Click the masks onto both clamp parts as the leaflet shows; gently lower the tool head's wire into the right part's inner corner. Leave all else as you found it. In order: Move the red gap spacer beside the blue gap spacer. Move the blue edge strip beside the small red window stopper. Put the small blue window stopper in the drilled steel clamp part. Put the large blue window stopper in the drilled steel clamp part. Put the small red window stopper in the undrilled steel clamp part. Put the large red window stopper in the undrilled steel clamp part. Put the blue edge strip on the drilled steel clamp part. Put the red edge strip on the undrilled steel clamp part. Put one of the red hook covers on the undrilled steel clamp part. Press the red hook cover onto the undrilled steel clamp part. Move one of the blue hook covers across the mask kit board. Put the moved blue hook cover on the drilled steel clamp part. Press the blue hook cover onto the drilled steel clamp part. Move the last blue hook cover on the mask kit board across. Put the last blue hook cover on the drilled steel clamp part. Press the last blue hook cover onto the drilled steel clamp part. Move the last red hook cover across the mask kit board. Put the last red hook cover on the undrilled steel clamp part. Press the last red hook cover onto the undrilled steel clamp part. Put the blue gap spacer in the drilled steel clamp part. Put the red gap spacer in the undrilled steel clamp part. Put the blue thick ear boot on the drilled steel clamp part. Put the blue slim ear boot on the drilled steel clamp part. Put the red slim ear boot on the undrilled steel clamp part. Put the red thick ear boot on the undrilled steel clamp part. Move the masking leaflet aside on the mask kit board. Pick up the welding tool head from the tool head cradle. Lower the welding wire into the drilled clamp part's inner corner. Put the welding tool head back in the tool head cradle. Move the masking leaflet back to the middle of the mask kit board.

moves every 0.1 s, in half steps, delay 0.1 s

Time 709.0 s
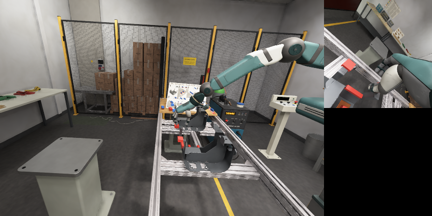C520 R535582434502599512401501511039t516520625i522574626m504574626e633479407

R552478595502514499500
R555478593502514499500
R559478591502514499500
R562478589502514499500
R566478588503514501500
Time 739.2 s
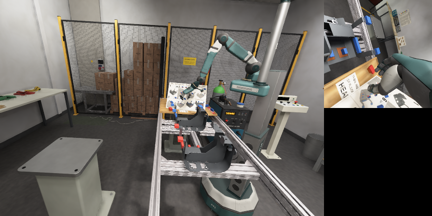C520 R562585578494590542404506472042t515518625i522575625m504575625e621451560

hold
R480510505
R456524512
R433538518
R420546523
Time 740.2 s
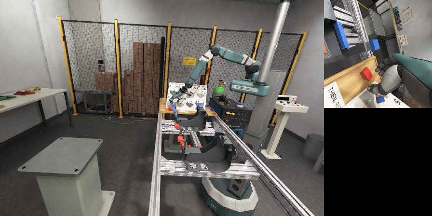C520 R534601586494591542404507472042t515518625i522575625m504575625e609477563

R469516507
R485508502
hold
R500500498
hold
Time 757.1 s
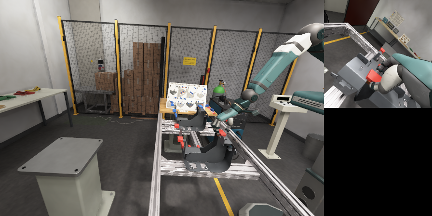C520 R587586416499600497400499498025t515526624i520565625m504566625e667462425

R500498500
hold
hold
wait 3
R503504501
R503506501
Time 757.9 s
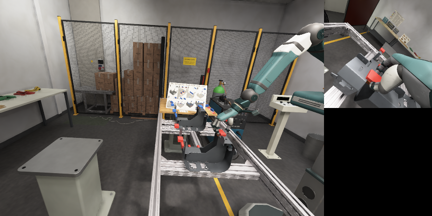C520 R587586416499600497400499498025t515526624i520565625m504566625e667462425

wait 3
R500498500500500500500
hold
R500500500
hold
R500498500
hold
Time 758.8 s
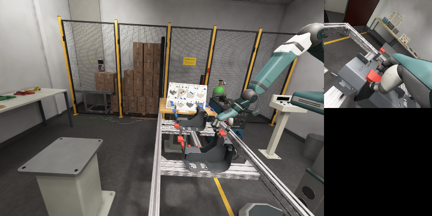C520 R587586416499600497400499498025t515526624i520565625m504566625e667462425

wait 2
R500500500t501514496i500490497m500497499
Rt500504499i500497499m500499499
Rt500499500i500501500m500501500
Rt500497500i500503500m500504500
Rt500495500i500507500m500506500
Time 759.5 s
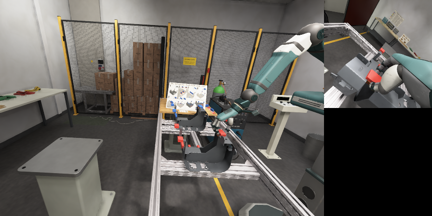C520 R587586416499600497400499498028t515524624i520566625m504567625e667462425

Rt500493500i500510500m500507500
Rt500496500i500507500
Ri501503500
R503494501
R503472501
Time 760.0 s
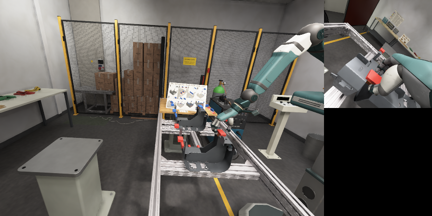C520 R587586416499600497400499498041t515518624i521575625m504574625e667462425

R502452508499502498500
R502442537501506497500
R500446569500512500500
R497468599500518500500
R497488619499522498500
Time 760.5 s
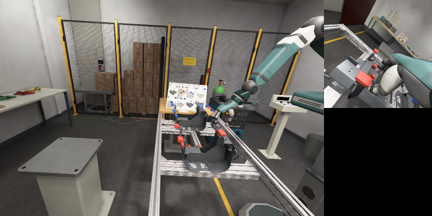C520 R587574426499600497400499505041t515518624i521575625m504575625e673453431

R501498626499522498500
R505500626500522500500
R513500627500522500500
R518500629500522500500
R522500627500522500500
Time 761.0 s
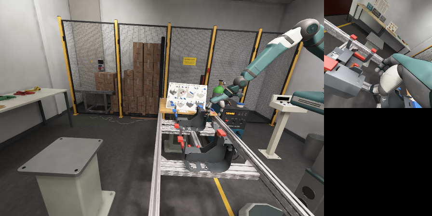C520 R588573456500600497403500524041t515518624i521575625m504575625e674454443

R527500625500522500500
R533500624500522500500
R538500624500522500500
R543500621500522500500
R549498621501522502500
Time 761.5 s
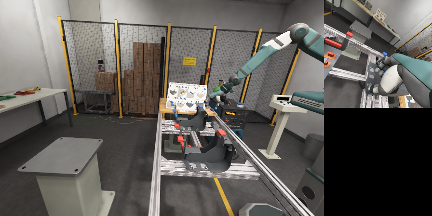C520 R596573488499600497410501544041t515518624i521575625m504575625e677455457

R555498618501522502500
R558500614500522500500
R563500612500522500500
R567500610500522500500
R572498607500522500500
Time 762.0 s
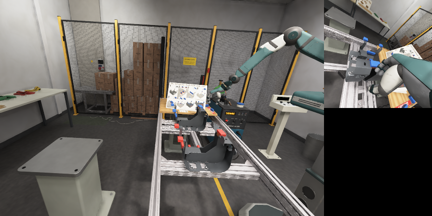C520 R612573521498600497423500563041t515518624i521575625m504575625e686456473

R578500602500522500500
R581500599500522500500
R585500597500522500500
R588500595502522499500
R593500591502522499500
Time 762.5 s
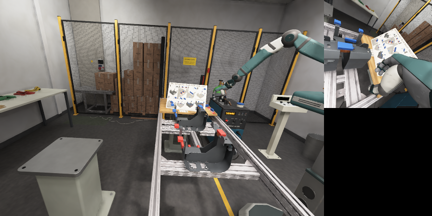C520 R632573547498600497438501578041t515518624i521575625m504575625e696457484

R596500584500522500500
R599498581500522500500
R602498577500522500500
R605500576502522499500
R609500569502520499500
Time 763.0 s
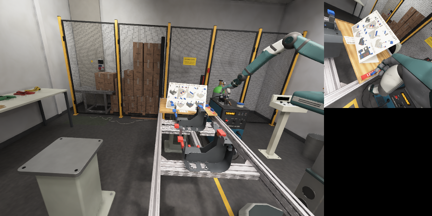C520 R655573567497600498453501588041t515518624i521575625m504575625e705458491

R611500564500520500500
R615500558500522500500
R617502554500522500500
R616508553500522500500
R609522547500520500500
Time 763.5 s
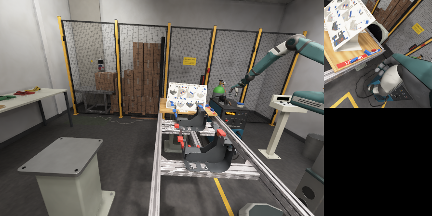C520 R684573583497600498472501596041t515518624i521575625m504575625e718459498

R584554535500514500500
R556582524502508499500
R528584513502504499500
R509568505
R502536499
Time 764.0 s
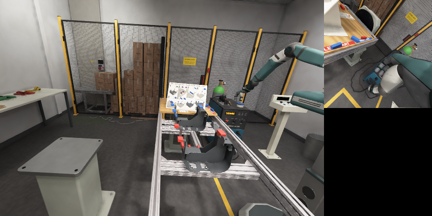C520 R703590592497600498484501599041t515518624i521575625m504575625e725473507

hold
R502500499500500500500
hold
R500500500
B501500501
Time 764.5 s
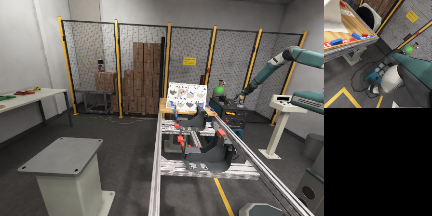C520 R703593591497600499484501599041t515518624i521575625m504575625e725474508

B507500504
B519500511
B531501519
B542501527
R497504503 B552502532
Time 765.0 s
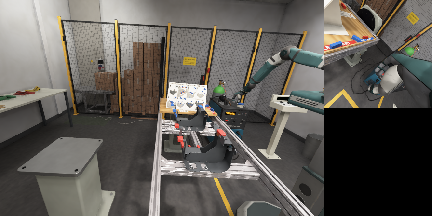C520 R696593599497600499480501598041t515518624i521575625m504575625e720474519

B559502536
B563502538
B565502538
B564502538
B560502536
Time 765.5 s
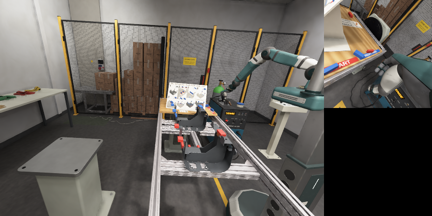C520 R668593624497600498466501594041t515518624i521575625m504575625e703474548

B554502533
B546502528
B535501520
B524501512
R504496497 B511500505
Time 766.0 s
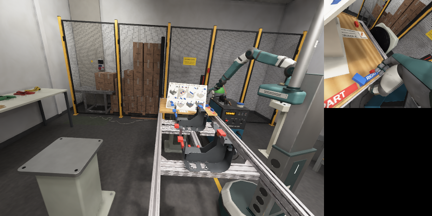C520 R645594639497600498457501590041t515518624i521575625m504575625e690474564

hold
hold
hold
hold
hold
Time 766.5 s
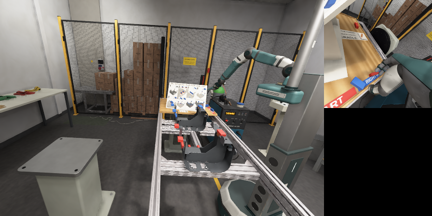C520 R643593640497600498456501590041t515518624i521575625m504575625e688474566

E487500
E461500
E427499
E395498
E373498
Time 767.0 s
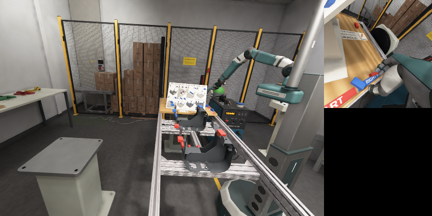C520 R643593640497600498456501590041t515518624i521575625m504575625e688474566

E365498
E373498
E395499
E429499
hold
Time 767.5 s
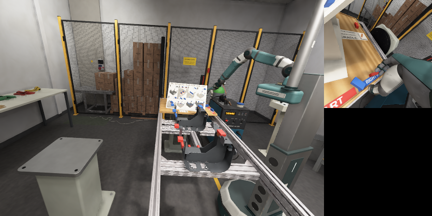C520 R643593640497600498456501590041t515518624i521575625m504575625e688474566

hold
hold
hold
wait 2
R500502500
R497518496
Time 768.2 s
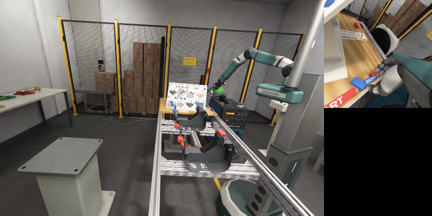C520 R643593640497600498456501590041t515518624i521575625m504575625e688474566

R492534494
R488546492502498501500
R488550492502498501500
R493542492
R494526495
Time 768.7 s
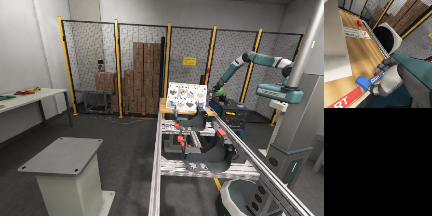C520 R641603639497600498455500589041t515518624i521575625m504575625e686483568

R496512498
hold
hold
hold
R498510499501498498500
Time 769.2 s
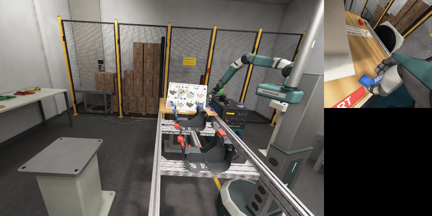C520 R640606638496600498455500589041t515518624i521575625m504575625e686484568

R496520498501496498500
R496530498
R496538498501498498500
R498536499
R501530498
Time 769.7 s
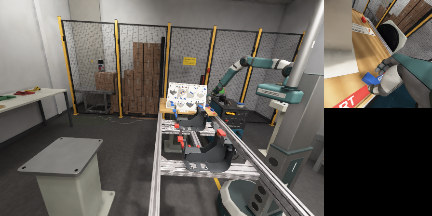C520 R640614638498600499453500588041t515518624i521575625m504575625e685491569

R501520498
R500514500
hold
hold
R501500498
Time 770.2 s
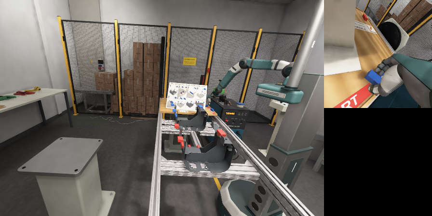C520 R640617638498600499453500588041t515518624i521575625m504575625e684494569

R501500498500500500500
R500500500
hold
Rt500505501i500495500m500496501
hold
Rt500505500i500495500m500496500
Rt500505500i500495500m500494500
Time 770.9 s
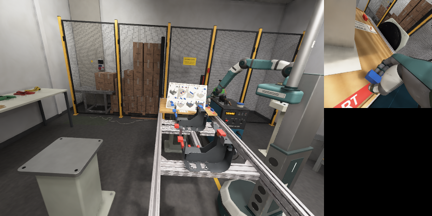C520 R640617638498600499453500588034t515522625i521571625m504571626e684494569

Rt500505500i500495500m500494500
Ri500495500m500495500
Rt500505500i500495500m500494500
Rt500505500i500495500m500494500
Rt500503500i500494500m500494500
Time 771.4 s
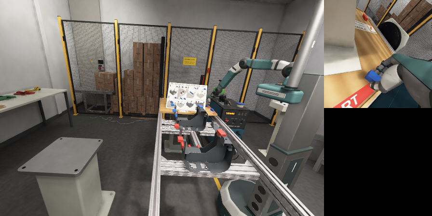C520 R640617638498600499453500588022t515528625i521565626m504565626e684494569

Rt500505499i500497499m500498499
Rt501513496i499494498m500497498
Rt502521493i499490496m500495497
R500486500t502521493i499488496m500494497
R500464500t502521493i499486495m501492497
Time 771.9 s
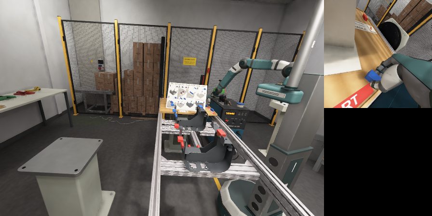C520 R640616638498600499453500588018t515530624i521563626m504563626e684493569

R500434500
R500410500
R500396500
R500392500
R500392500
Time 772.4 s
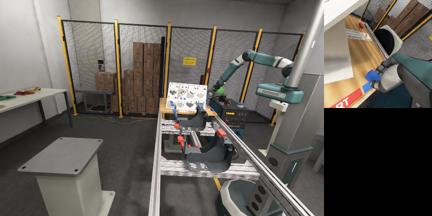C520 R640593638497600499453500588018t515530624i520563625m504563626e687474565

R500392500
R500392500
R500392500
R499394497
R495396493500498500500
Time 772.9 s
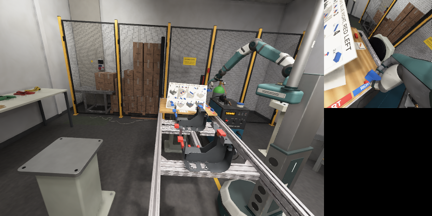C520 R640564637497600499453500588018t515530624i520563625m504563626e692454557

R481406476500494500500t501520494m500492497
R465424450498490499500
R453452431498486499500
R443478419500484500500
R439494412500482500500
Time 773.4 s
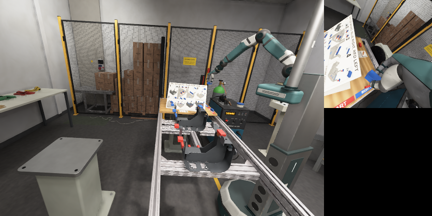C520 R630547624498600499444499583018t515530625i520563625m504563626e692442545

R439498410498482499500
R443500405498482499500
R447500403499482502500
R450500400499482502500
R455500400498482499500
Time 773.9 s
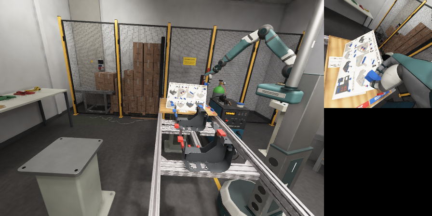C520 R616547599498600499431499572018t515530625i520563625m504563626e687438535

R457500399498480499500
R461500397500480500500
R467500393499480502500
R470498392499482502500
R475500392498480499500
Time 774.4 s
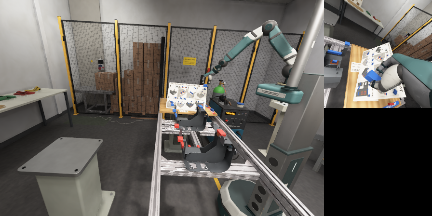C520 R606547572498600498419499559018t515530625i520563625m504563626e685433524

R480500391498480499500
R485500389498480499500
R490498389500480500500
R494500389500480500500
R499500389498480499500
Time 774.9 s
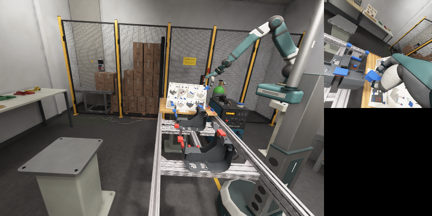C520 R603547544499600498409500542018t515530625i520563625m504563626e686429513

R501500388498478499500
R509498387500478500500t500520493i500487496
R515498388499478502500
R521500389497478501500
R524508393498478499500
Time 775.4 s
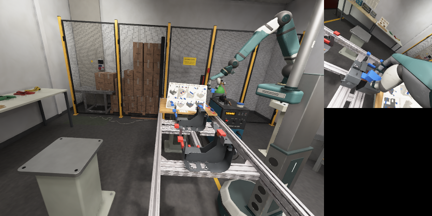C520 R605547518499600498403499525018t514530624i521562625m504563626e689427505

R524524397498478499500
R516540421498484499500
R509556457498492499500
R501550485
R500526496
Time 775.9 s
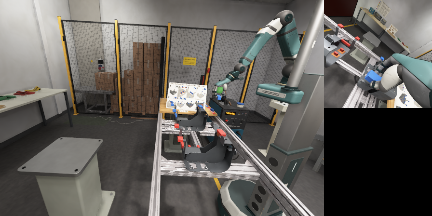C520 R610558500500600497401500511018t514530624i521562625m504563626e683429499

hold
hold
hold
B503500500
Rt502521494 B512500502
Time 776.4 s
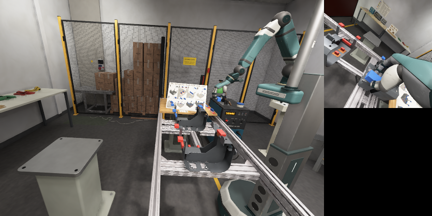C520 R610559499500600497401500511018t514530624i521562625m504563626e682429499

B524500505
B536500508
B547501511
B555501513
B561501512
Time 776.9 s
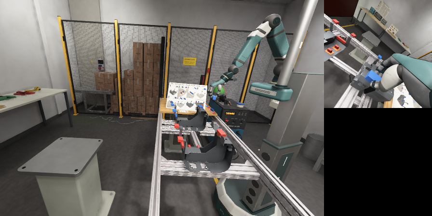C520 R603559515500600497400500508018t514530625i521562625m504563626e675429517

B564501512
B565501513
Rt503521493 B562501512
B558501511
B550500510
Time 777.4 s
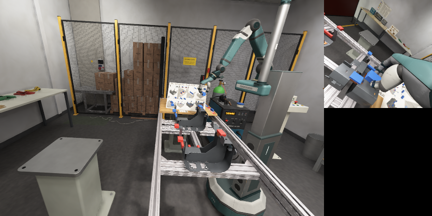C520 R590559541500600496400500504018t515530625i521562625m504563626e663429546

B540500507
R502498497 B529500506
B516500504
hold
hold
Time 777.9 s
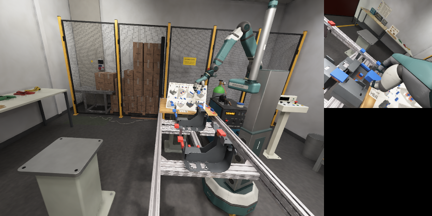C520 R585559551500600496400500502018t515530625i521562626m504563626e658429557

hold
hold
hold
hold
hold
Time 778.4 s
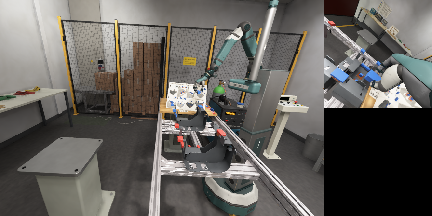C520 R585559551500600496400500502018t515530625i521562626m504563626e658429557

hold
hold
R500518500
R499538497
R497552498499502502500
